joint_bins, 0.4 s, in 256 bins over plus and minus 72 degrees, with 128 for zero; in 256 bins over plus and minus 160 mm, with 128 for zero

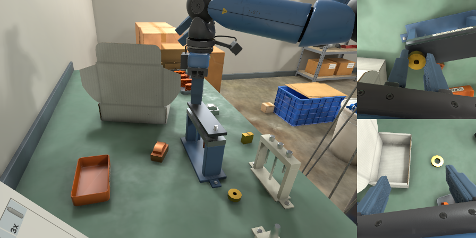R joints 11 6 112 4 -72 161, 608 -298 267, 72 -6 -69, 8 -98 17, 94. L joints -26 33 64 0 -97 16, 572 -27 153, -1 0 -100, 18 98 0, 29. Torso joints 845. Base. Camera 646 540 399, -4 -87 -49, -100 3 3

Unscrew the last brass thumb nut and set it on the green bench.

128 128 128 128 128 128 255 128 128 128 127 128 211 61 128 128 128 128
